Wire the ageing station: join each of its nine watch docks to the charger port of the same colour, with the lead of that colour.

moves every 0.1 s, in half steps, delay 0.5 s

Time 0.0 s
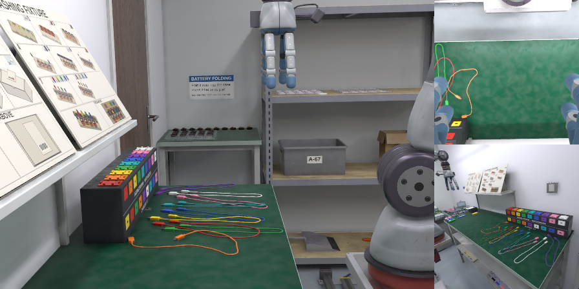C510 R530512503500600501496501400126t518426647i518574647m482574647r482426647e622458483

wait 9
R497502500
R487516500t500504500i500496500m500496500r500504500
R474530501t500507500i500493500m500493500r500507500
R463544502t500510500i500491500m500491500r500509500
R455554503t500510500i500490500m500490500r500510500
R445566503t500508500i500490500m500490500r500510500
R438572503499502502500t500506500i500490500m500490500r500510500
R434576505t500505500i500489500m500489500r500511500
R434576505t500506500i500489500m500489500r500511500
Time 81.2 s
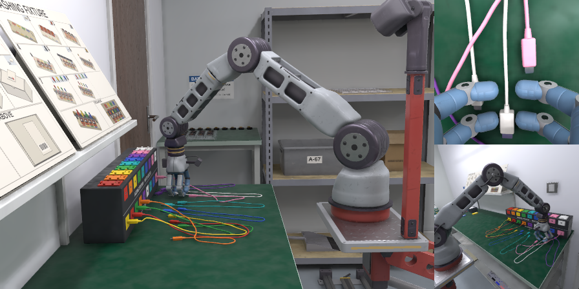C510 R467619684504600507479508402015t519485628i518516630m482516630r482484630e526499638

Rt500503502i500495500
Rt500502502i500495500
Rt500503501i500495500
Rt500503501i500494500
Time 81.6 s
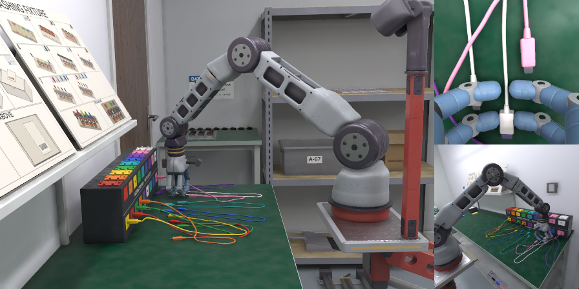C510 R467620684504600507479508402006t519488629i518510630m482515630r482484631e526499638

Rt500501500i500499499
Rt500506496i500488492m500490495r500511494
Rt500513490i500479483m500480487r500521486
Rt500517486i500472475m500474481r500527480
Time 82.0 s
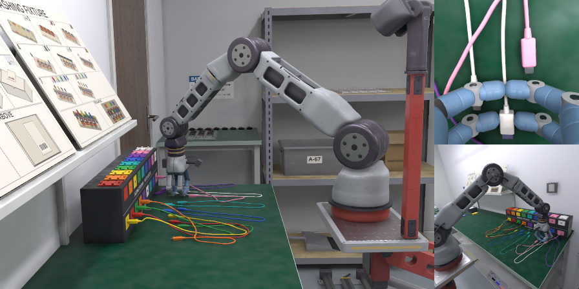C510 R467620684504600507479508402000t519492630i518506631m482515630r482484631e526499638

Rt500517487r500526482
Ri500472476
Rm500474482
hold
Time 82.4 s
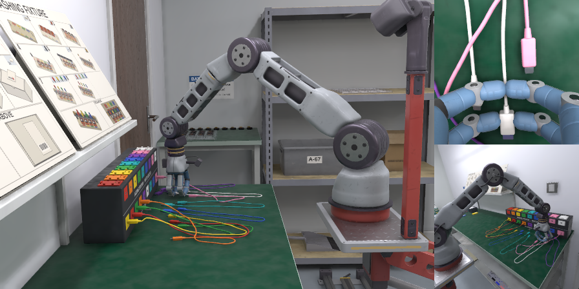C510 R467620684504600507479507402000t519493630i518506631m482514629r482486629e526499638

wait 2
R501490498
R502472494
R498456476499496502500
R495454456496490502500i500472475
R492466434495484504500
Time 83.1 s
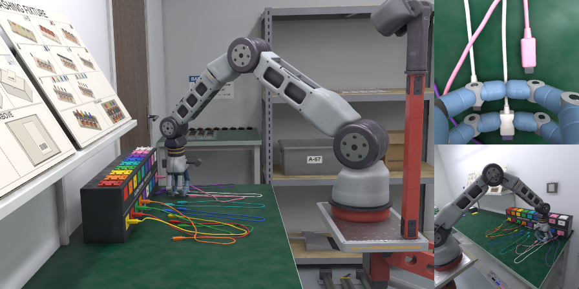C510 R467620684504600507479507402000t519493630i518506631m482513629r482486630e526499638

R490480417493482502500
R489490416493484502500
R487492428496488502500
R483496447496492502500
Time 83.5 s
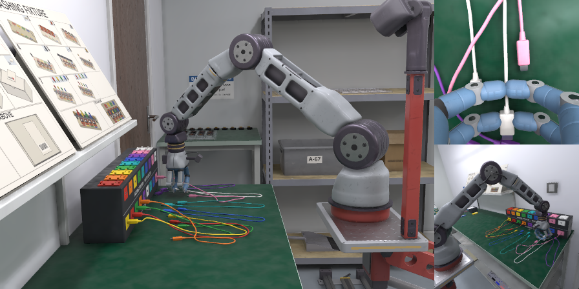C510 R467615682504600506480507402000t519493630i518505631m482513629r482486630e528496636

R478500466
R485502486
R494500495
R500500500
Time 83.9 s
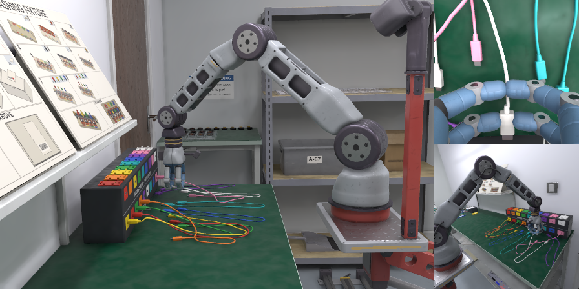C510 R465609665501600502492503400000t519493630i518505631m482513629r482486630e529489628

hold
hold
hold
R487498500
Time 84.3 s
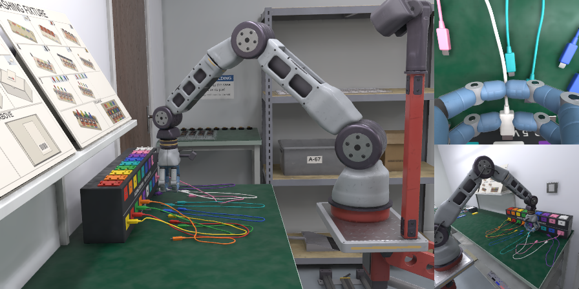C510 R461609657500600501496501400000t519493630i518505631m482513629r482486630e528489624

R474496501
R470500500
R476504499
R480508500
R484508501
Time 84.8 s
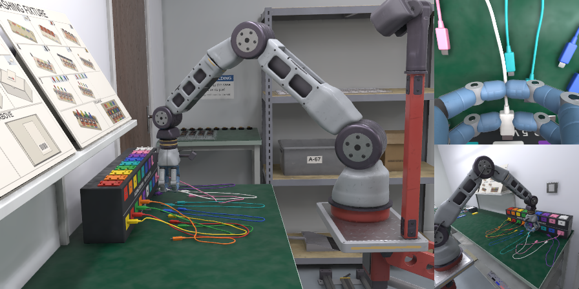C510 R461609657500600501495501400000t519493630i518505631m482513629r482486630e528489624

R484502501
R486494499
R484494501
R482496501t500517487r500527481
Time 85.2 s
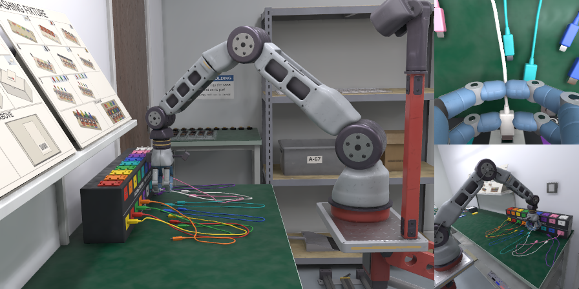C510 R455609657500600501495501400000t519493630i518505631m482513629r482486630e525492624

R480500500
R479500501
R480500500
hold
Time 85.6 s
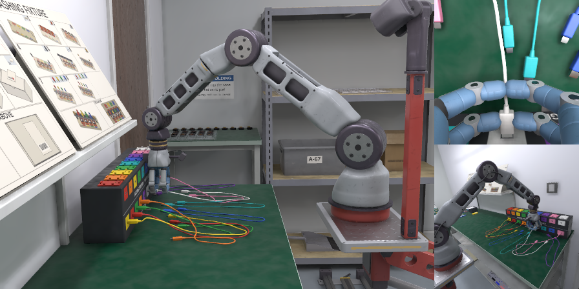C510 R453610658501600501495501400000t519493630i518505631m482513630r482486630e523494624

R487498500
hold
Ri500472476
R493498500t500510492i500481484m500481488r500519488
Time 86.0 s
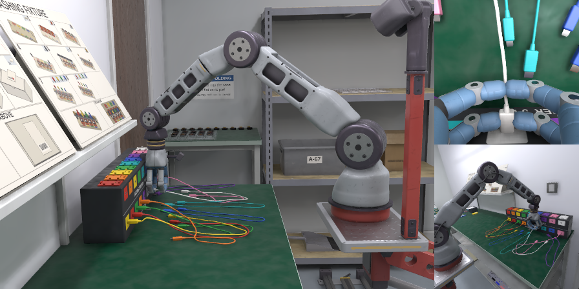C510 R451610658501600501495501400000t519493630i518505632m482513630r482486630e522495624

R498498499t500496499i500501495m500497497r500504497
R500498500t500485500i500516498m500509500r500492500
Rt500483501i500520500m500511501r500490501
Rt500488501i500517502m500511501r500489501
Rt500496501i500507501m500505501r500495501
Rr500499500
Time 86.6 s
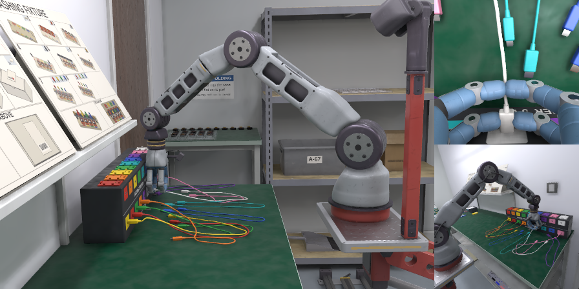C510 R451610658500600501495501400000t519492630i518505632m482513630r482486630e522495624

R501498498t500501500m500499500
R506490499m500499500
R512480497
R522476491500506500500
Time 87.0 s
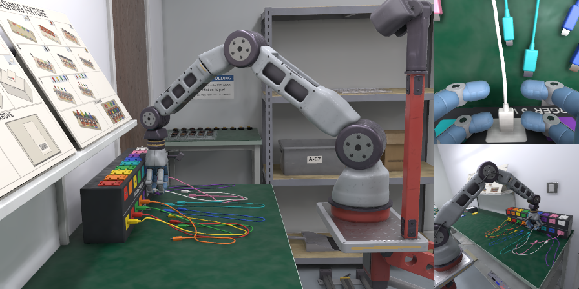C510 R451609658500600501495501400031t519476631i518523630m482524630r482476630e522495624

R529476482500512500500
R535484474500516500500
R539494469498518499500
R534500468498516499500
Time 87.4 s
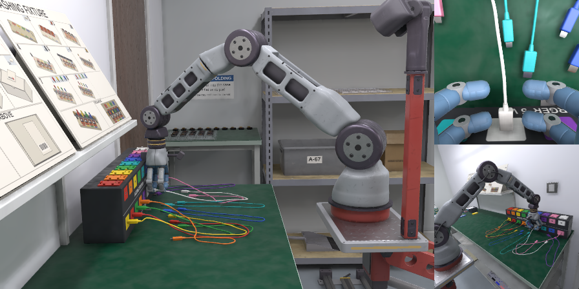C510 R452608657500600501495501400031t519476631i518524631m482524630r482476630e523494624

R528504473500512500500
R515502484500506500500
hold
R500500500
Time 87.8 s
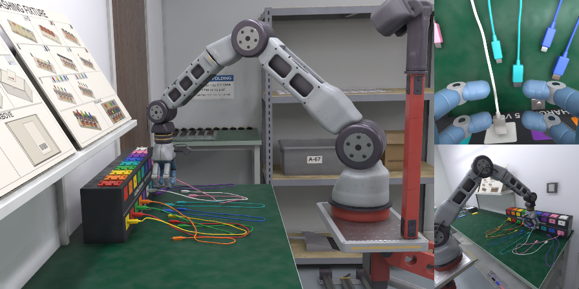C510 R458604653500600501486501401031t519477631i518524631m482523630r482476630e528488621

hold
R502502501t500501500i500498500m500499500r500502500
R506516499500504500500t500501499i500498499m500498499r500502499
R507530498500508500500t500504498i500493497m500493497r500507497
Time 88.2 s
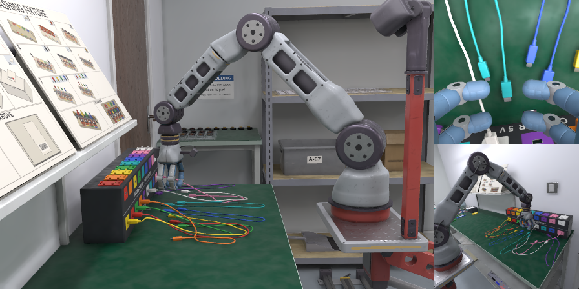C510 R463604648500600500479500402031t519477631i518524631m482523630r482476630e531484618

R507542498500510500500t499500500i500499500m500499500r500501500
R506546499500510500500t500503499i500496499m500496499r500504499
R503544500t500499501i500502502m500502502r500498502
R500536500500502500500i500502501
R500530500502502497500
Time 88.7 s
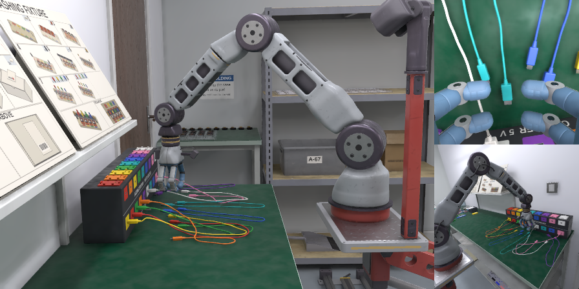C510 R464607648500600500477500403028t519478630i518522630m482522630r482478630e531484619

R500522500505500494500t500502500i500499500m500499500r500501500
R500516500t500506500i500495500m500495500r500505500
R500512500501500498500
Ri500495500m500495500r500505500
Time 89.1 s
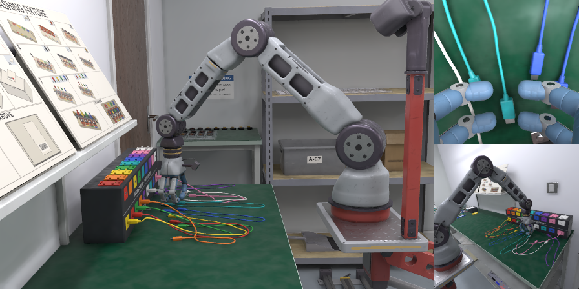C510 R464616648500600500472500404024t519479630i518520630m482520630r482480630e527488620

R501510498t500501502i500495500m500495500r500505500
R501510498t500501502i500496500m500495500r500505500
R501510498t500502502i500496501m500501500r500499500
Rt500503502i500496501m500501500r500499500
